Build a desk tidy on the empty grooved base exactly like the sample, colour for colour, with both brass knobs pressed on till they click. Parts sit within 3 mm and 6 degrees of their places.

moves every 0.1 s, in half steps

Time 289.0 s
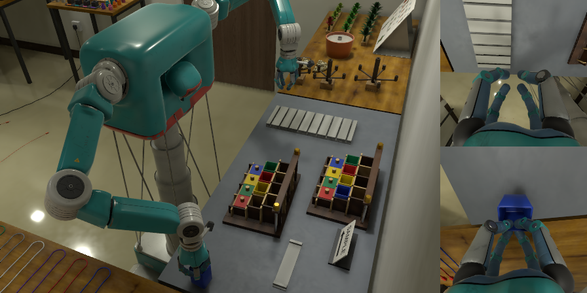C538 R471742419500600501523500403008t500490623i510500623m500511624r489500624e406656412 L554702598500600500539500408023t500518623i518500623m500482623r482500623e537618661

Rt500500499i495500500m500499499r501500499
Rt500507496i491500495m500489494r510500494
Rt500518487i475500481m500473479r526500480
Rt500528478i465500465m500462464r537500465
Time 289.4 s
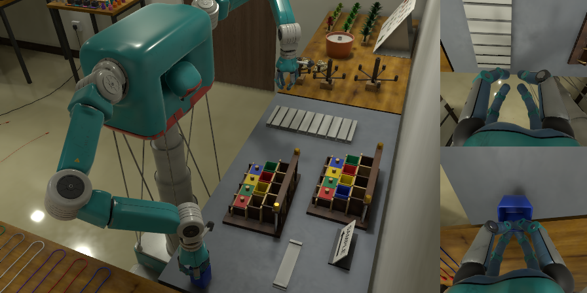C538 R471742419500600500523500403002t500493622i507500622m500508623r492500622e406656412 L554702598500600500539500408023t500518623i518500623m500482623r482500623e537618661

Rt500528475i464500461m500462460r538500461
Rt500527477i464500462m500462461r537500463
hold
hold
R500492500
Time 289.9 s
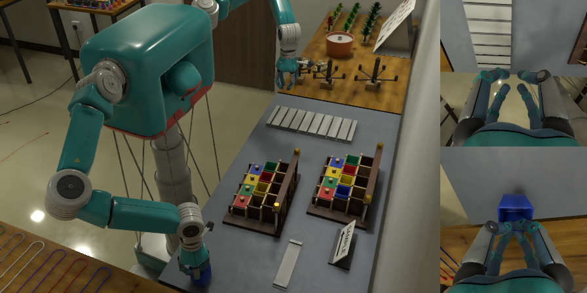C538 R471742419500600500523500403001t500494621i507500622m500508622r493500622e406656412 L554702598500600500539500408023t500518623i518500623m500482623r482500623e536618661

R500484500
R502470506500504500500
R508462516500510500500
R522456534500520500500
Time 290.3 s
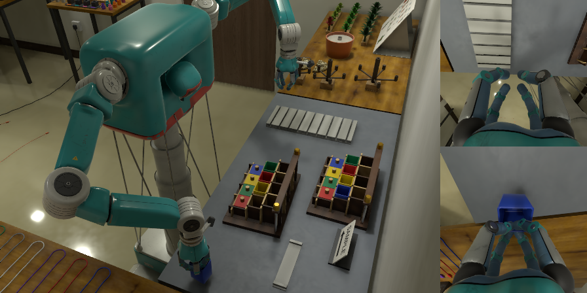C538 R471738420500600501521501402001t500494621i507500622m500508622r493500622e406654411 L554702598500600500539500408023t500518623i518500623m500482623r482500623e537618661

R533456555500532500500
R545460578501546502500
R556462590501554502500
R559462595503558501500
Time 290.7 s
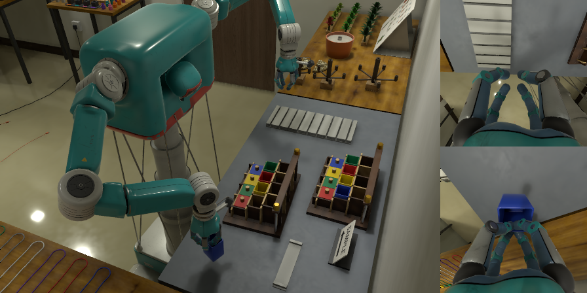C538 R479730433499600502494502400001t500494621i507500622m500508622r493500622e415657412 L554702598500600500539500408023t500518623i518500623m500482623r482500623e536618661

R558462598502558499500
R558462598502558499500
R558462598502560499500
R557464596502560499500
